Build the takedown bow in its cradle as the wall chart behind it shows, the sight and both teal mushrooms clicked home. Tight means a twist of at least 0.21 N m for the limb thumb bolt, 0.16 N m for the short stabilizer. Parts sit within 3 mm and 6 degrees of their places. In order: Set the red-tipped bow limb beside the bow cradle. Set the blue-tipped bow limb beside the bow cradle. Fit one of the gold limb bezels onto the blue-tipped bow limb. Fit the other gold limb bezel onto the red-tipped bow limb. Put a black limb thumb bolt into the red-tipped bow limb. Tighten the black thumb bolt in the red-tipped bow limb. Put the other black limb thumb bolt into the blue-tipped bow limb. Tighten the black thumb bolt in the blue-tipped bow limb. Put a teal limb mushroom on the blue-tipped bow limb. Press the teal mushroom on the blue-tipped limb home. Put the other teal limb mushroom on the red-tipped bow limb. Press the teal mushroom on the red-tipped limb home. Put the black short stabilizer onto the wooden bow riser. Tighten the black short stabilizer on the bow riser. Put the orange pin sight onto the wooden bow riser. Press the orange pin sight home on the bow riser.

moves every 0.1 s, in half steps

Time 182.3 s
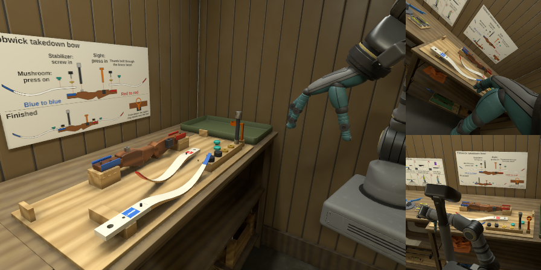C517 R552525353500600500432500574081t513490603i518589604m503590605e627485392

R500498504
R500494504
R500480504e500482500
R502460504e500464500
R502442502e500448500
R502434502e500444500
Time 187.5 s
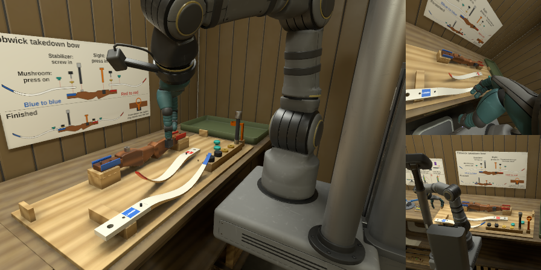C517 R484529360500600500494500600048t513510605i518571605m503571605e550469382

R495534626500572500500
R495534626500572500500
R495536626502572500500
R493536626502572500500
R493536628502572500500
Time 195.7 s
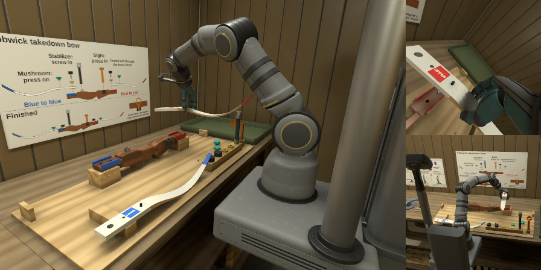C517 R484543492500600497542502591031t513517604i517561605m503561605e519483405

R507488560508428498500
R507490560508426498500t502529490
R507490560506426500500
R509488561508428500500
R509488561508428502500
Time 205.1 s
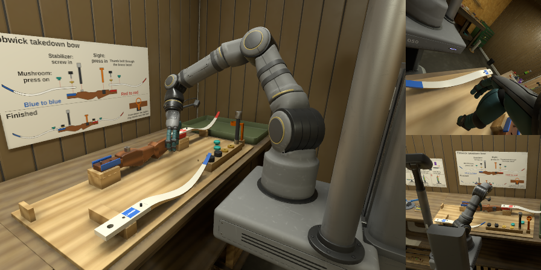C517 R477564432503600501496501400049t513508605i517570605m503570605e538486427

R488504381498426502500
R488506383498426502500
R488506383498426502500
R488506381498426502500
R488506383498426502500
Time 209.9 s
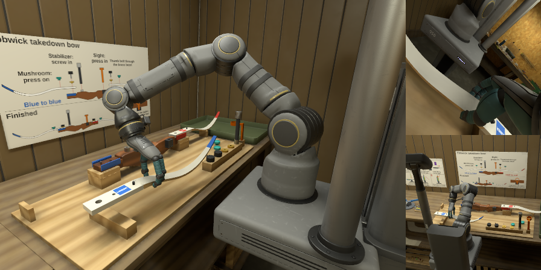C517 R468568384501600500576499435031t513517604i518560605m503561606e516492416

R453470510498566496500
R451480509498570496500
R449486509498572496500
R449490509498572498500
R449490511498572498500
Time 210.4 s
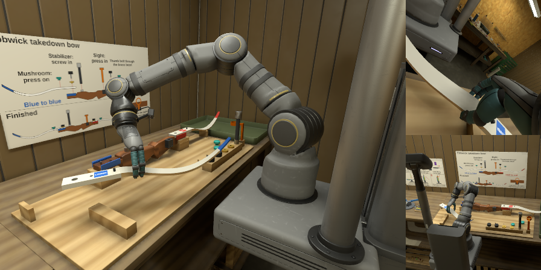C517 R458564385503600498538497407031t513517604i518560605m503561606e517491418

R451490511498570498500t504529490m501488496
R451490509498570498500
R451490509496570498500
R451490509496572498500
R451490511496572498500
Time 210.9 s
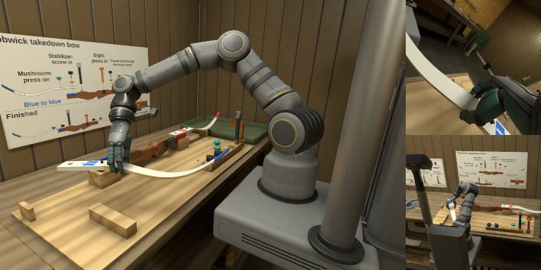C517 R448562387504600495489495401031t514517605i519560605m504561606e520489418

R451490511496572498500
R451490509496570500500
R451490509496570500500
R451490509496570500500
R451490509496572500500
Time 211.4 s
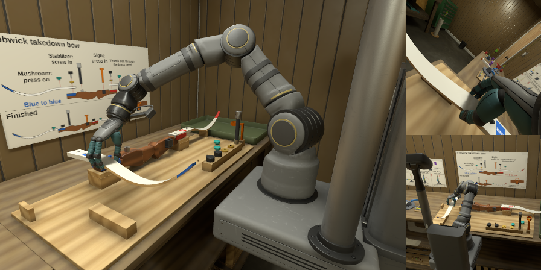C517 R438560389502600491443493418031t514517605i519560605m504561606e522486416

R451490509498572502500
R451490509498572502500
R452490507498570502500
R451490509496570502500
R451490509496570502500
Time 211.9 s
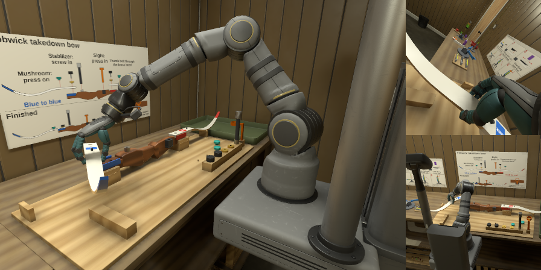C517 R428559390496599489411492456031t514517605i519560605m504561606e523482409

R451490509496572502500
R451490509498572502500
R452490507498572502500
R452490507498570504500
R452492507500570504500
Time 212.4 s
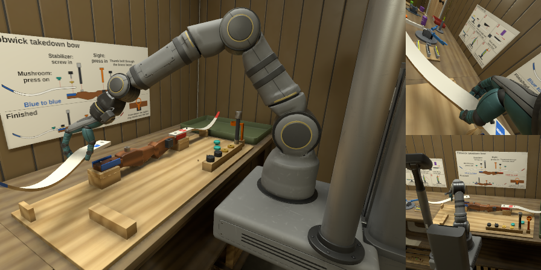C517 R418558392491599490400491504031t514517605i519560605m504561606e519480394

R454498508500568504500
R458506506500562504500
R464514506502554504500
R474524505502540504500
R482532503502528502500
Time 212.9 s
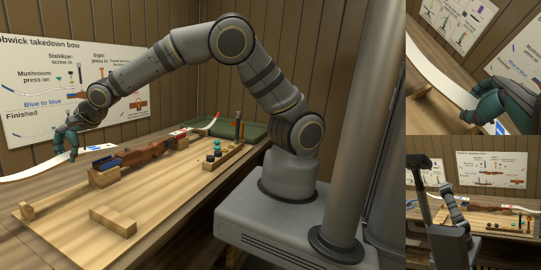C517 R409560393485599494411489544031t514517605i519560605m504561606e513486375

R490530503
R496524504502508500500
hold
hold
hold
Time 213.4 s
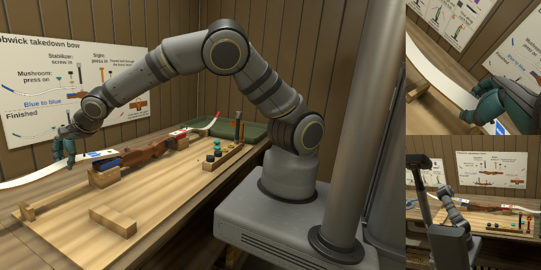C517 R408564394484599496414488550031t514517605i519560605m504561606e510490371

hold
hold
hold
hold
hold
hold
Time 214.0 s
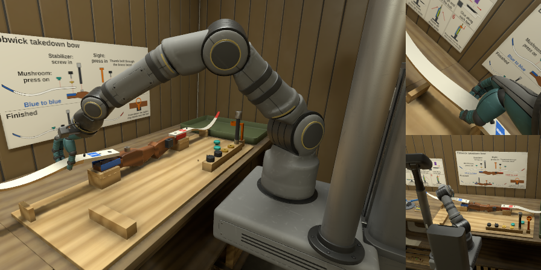C517 R408564394484599496414488550031t514517605i519560605m504561606e510490371

R500512502498500502500
R498522500496500502500
R498528500494502502500
R498524502492504498500
R500516502490506493500
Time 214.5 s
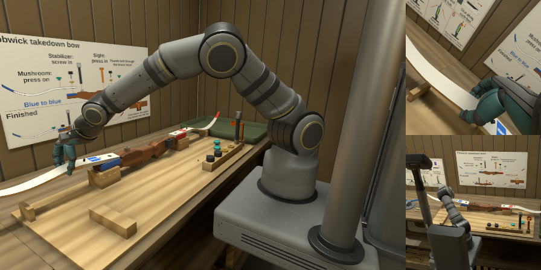C517 R408569393484599493415490551031t514517605i519560605m504561605e509491371

R500508504491506487500
R500504504491504485500
R500502504491500487500
R500500504492498492500
R502500504496496496500
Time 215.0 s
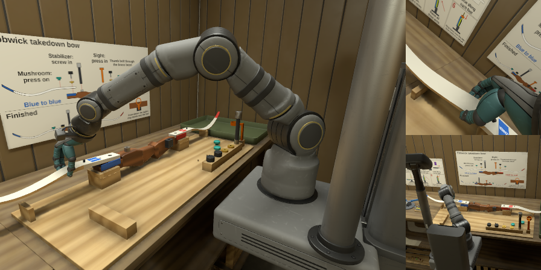C517 R408570394492599488415500553031t513517605i519560605m504561605e506493375

hold
R504500506
R504500506500498500500
R504502506
R502504502500498498500
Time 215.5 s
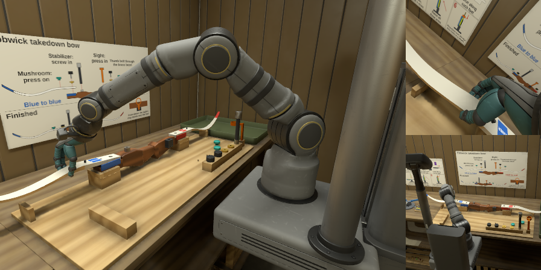C517 R408570394493599488414500551031t514517605i519560605m504561605e506492376

R500508500504498496500
R500512500508498494500
R498514498510498493500
R498514498512500493500
R498514498512500493500
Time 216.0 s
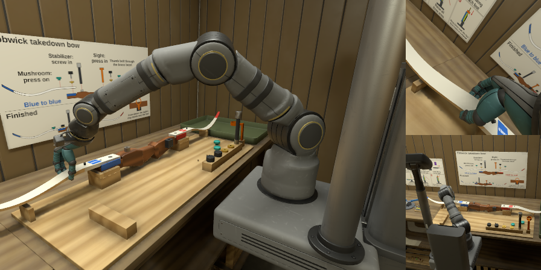C517 R408573394497600494414501550031t514517605i519560605m504561605e505495374

R500512498512500495500
R500506500508500496500
hold
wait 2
R500500502t502523493i498485496m500491497
Rt501508499i499495499m500497499
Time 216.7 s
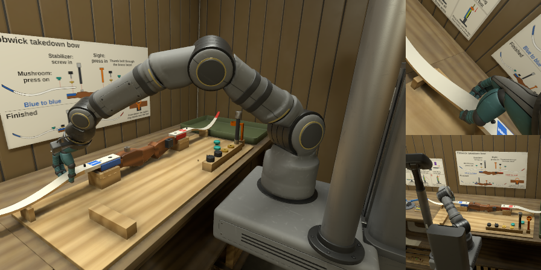C517 R408574394499600499414500550031t514517605i518560605m504561605e504497372

Rt500499500i501500500m500501500
Rt500499500i501501500
Rt500499500i501502500m500502500
Rt500499500i500503500m500503500
Rt500495500i500506500m500506500
Rt500493499i499506500
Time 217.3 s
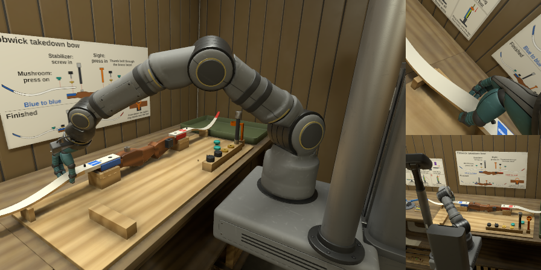C517 R408574394499600498414500550039t514513605i519565605m504565606e503497372

Rt499496500i499504500
Rt499499500m499502500
R502496502m499501500
R502486502
R502472502
R502460502
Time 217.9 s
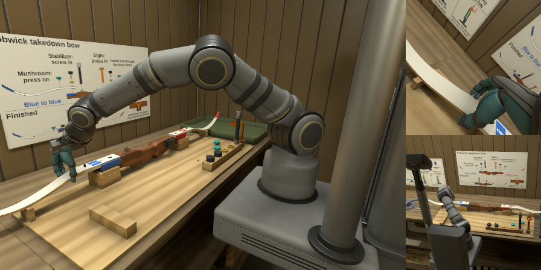C517 R408573394499600498414500550047t513509605i518568605m503569605e504497372

R502454502
R502460502
R500472502
hold
hold
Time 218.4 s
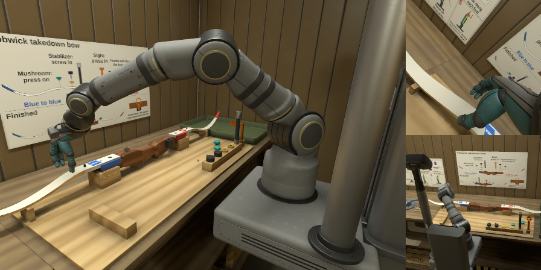C517 R408566394499600498414500550047t513509605i518568605m503569605e506494372

R502498502
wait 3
Ri500501500m500499500
Rt500496501i499506501m500490496
Rt500488500i497514500m501475482
Rt500483499i496517499m501471467
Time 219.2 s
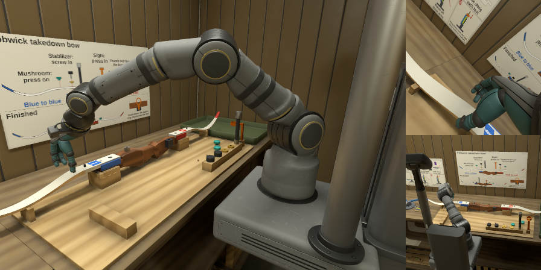C517 R408566394499600498414500550050t513502605i516578606m504550594e506494372

Rt500484498i496514498m501480464
Rm500492478
Rt500496499m501498492
Rm501499495
hold
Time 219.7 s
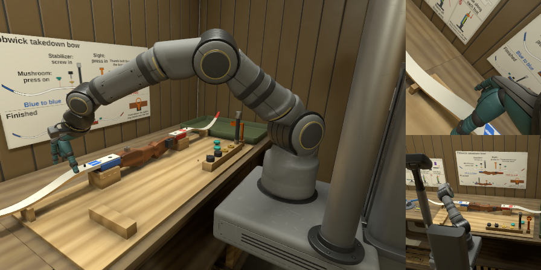C517 R408566394499600498414500550060t513490603i513588604m505536564e506494372

R502492502t500505501i500494501m500500497
R508480506t500511501i500489501
R517464513t500512501i500488501
R531452524t500512500i500492499
R548450537500498500500t500511500i500492499
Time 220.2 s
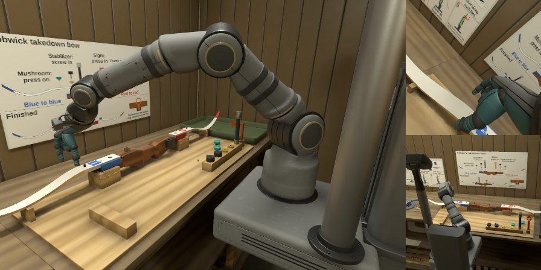C517 R411561396499600498414500550039t513504605i513574606m505536562e508491373

R569458552t500503500i500499500
R589472565t500513499i500488499m500500498
R604484576500498500500t500503500i500496500m500501500
R614496582t500503500i500497500m500500501
R618502584500496498500t500499500m500500501
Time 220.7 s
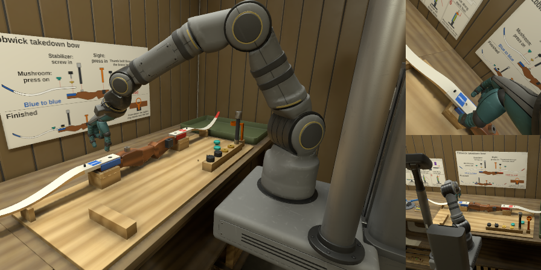C517 R429556409499600499413500549027t513512604i513566605m505537562e521479379

R620506584
R620506584
R620506584500498498500
R618506584
R618508584500496498500
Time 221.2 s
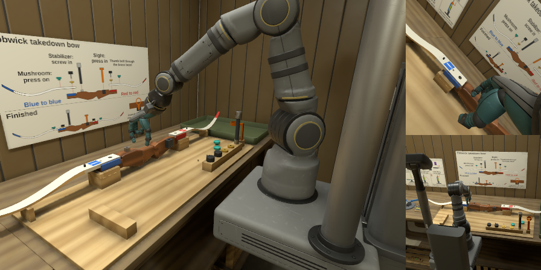C517 R451557424499600499412500548027t513512604i513567605m505537562e538471388

R618508586
R618508586
R618506586502498500500
R618508584502496500500
R618508584
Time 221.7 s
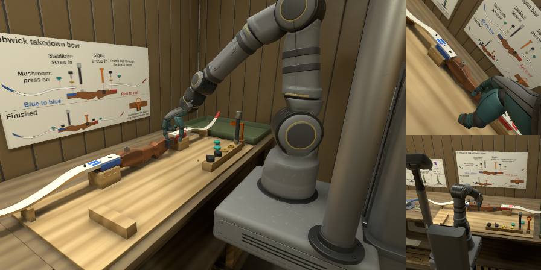C517 R477559442499600499411500546027t513512604i513567605m505537562e551469392

R616508586
R616508586500496498500
R618508586
R618508584500496498500
R618512584
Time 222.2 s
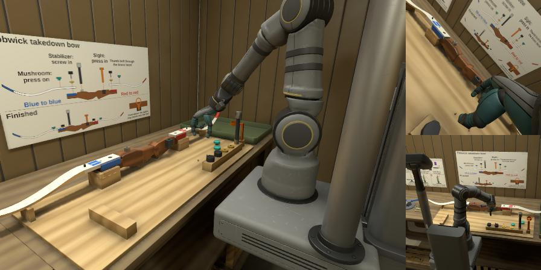C517 R501561459500600499410500544027t513512604i513567605m505537562e555469393

R616516584502496500500e442508531
R608526580e422516544
R594536571
R573544556502498498500
R550548537
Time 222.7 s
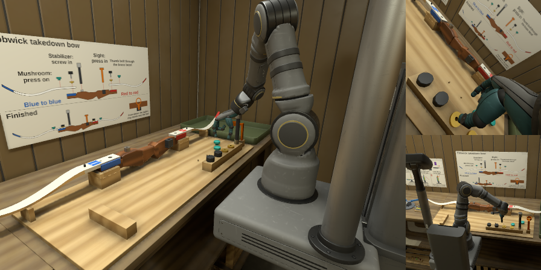C517 R520567473499600499409500542027t513512604i513567605m505537562e541472402

R529542522
R513532511
R506518504
hold
R500502500
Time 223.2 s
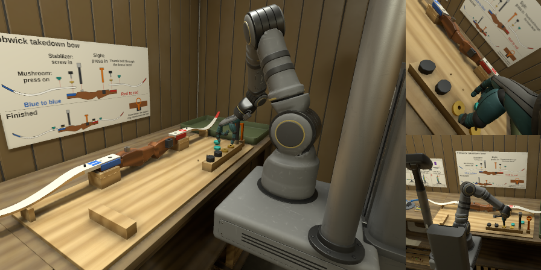C517 R523572475500600500409500542027t513512604i513567605m505537562e536475408

hold
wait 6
R498514500
R498530500
R498544500
R500550500t500503500i500497500
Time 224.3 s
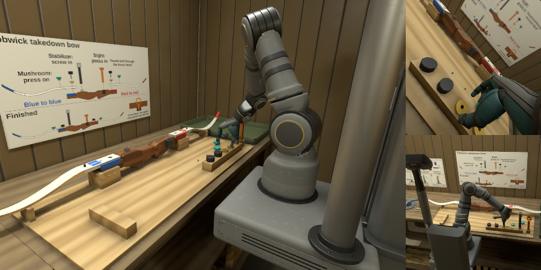C517 R523576475500600500409500542027t513512604i513567605m505537562e534477410

R498540500t500505500i500495500
R500528500t500505500i500495500
R500514500t500504500i500495500
Rt500504500i500494500
Rt500504500i500494500
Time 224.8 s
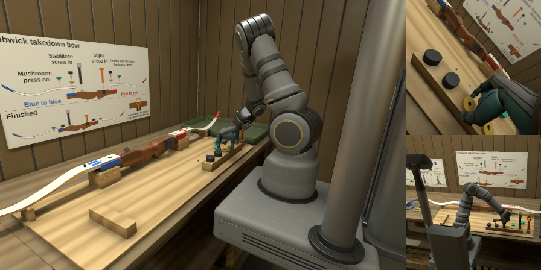C517 R523581475500600500409500542019t513517604i513561606m505537562e532479414

Rt500504500i500494500
Rt500504500i500493500
Ri500494499
Rt501510497i502487496m500500498
Rt501518495i503481493m500500497
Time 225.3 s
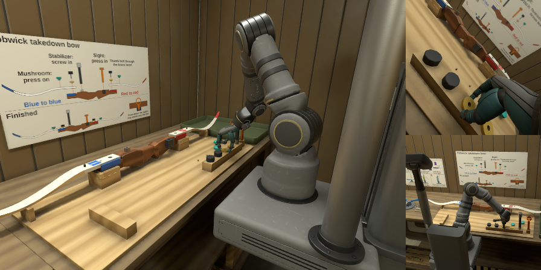C517 R523581475500600500409500542015t513520605i512558606m505537562e532479414

Rt501520494i503479492
R500502500m500500497
hold
Rm500500497
R500494500
R500480500
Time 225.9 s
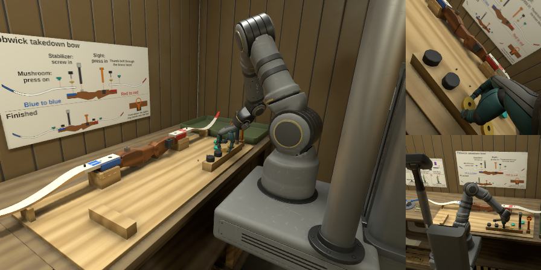C517 R523581475500600500409500542015t513520604i512558606m505537557e532479414

R492460496m500500498
R479434489
R453426475
R424428462500502500500m500501498
R401442449500504500500
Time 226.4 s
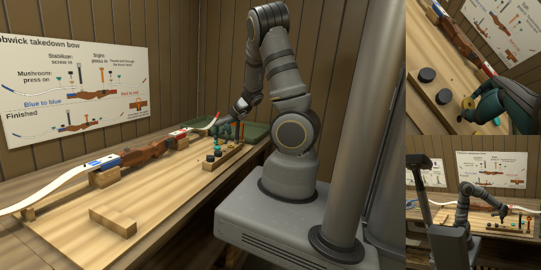C517 R517570472500600500409500542013t513521604i512556605m505537554e539473404

R383456440
R373468433500504500500
R369474431500504502500
R367478431500504502500
R367480431500504502500
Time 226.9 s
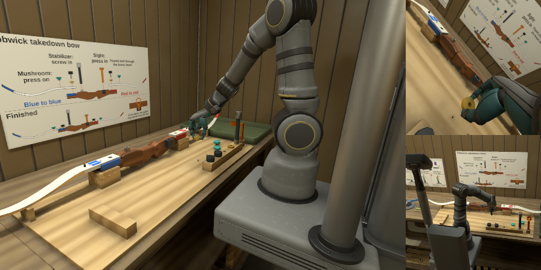C517 R492563459500600500411500545013t513521604i512556605m505538553e547469395

R367480431500504500500
R368482429500504500500
R368480429500504502500e444510469
R366480429500504502500e432514460
R365480431500506502500e425522450
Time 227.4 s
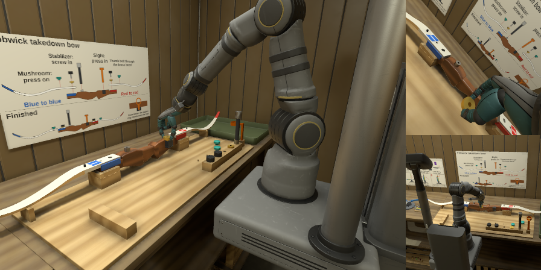C517 R466560445500600500412500547013t513521604i512556605m505538553e538471390

R367480431e421530446
R369484431500506502500
R370488429
R373498431498504502500
R385510438
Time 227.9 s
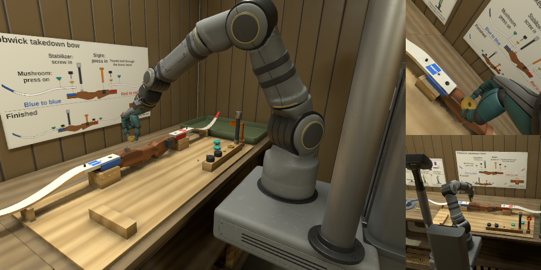C517 R439557431500600500413500550013t513521604i512556605m505538553e522478379

R408526451500504500500
R436536467500502500500
R463538482
R480530493500500502500
R494518498
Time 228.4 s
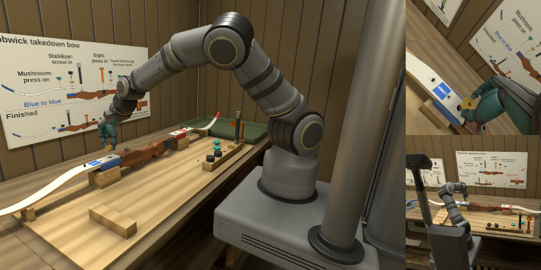C517 R426563424500600500414500551013t513521604i512556605m505538553e512487374

R498508500
hold
hold
hold
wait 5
R502500502496500502500
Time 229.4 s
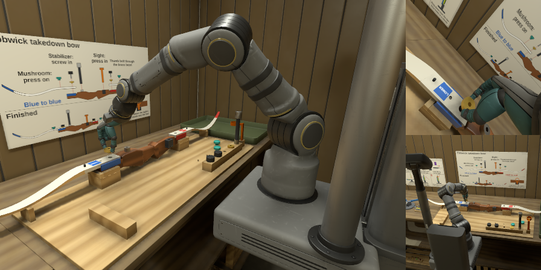C517 R425564423500600500414500551013t513521604i512556605m505538553e511487374

R502502504492500504500
R504506506486500507500
R504510506481500511500
R506514506477500513500
R504512506475500515500
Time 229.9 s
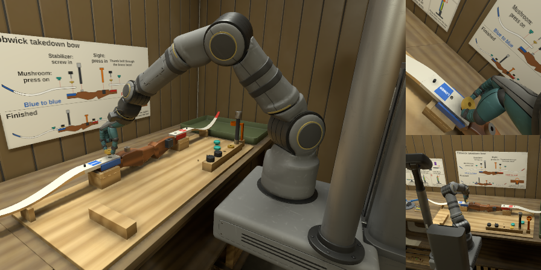C517 R426566424494599489414500551013t513521604i512556605m505538553e512485380

R504510506479500513500
R502506506483500511500
R502506504490500507500
R502506502
R502508502496500502500
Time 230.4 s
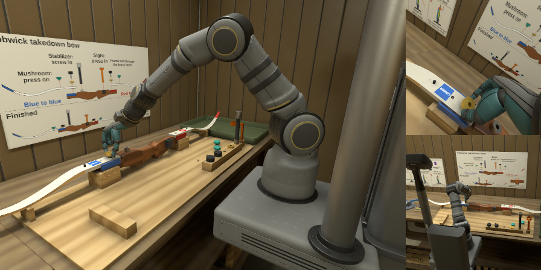C517 R426568424488597480414500551013t513521604i512556605m505538553e514484388

hold
R502504504
R504502504
R504500504504500498500
R504500504508500496500
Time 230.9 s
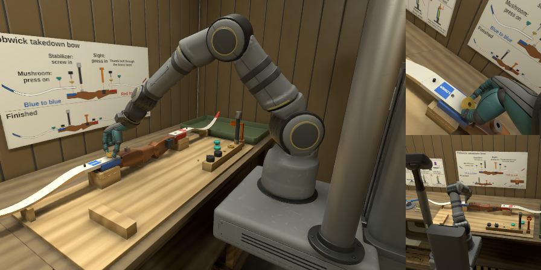C517 R426568424488597480414500551013t513521604i512556605m505538553e514484389

R500500500517500491500
R498500498523500485500
R496500494529500482500
R494500494529500482500
R494500494523500487500
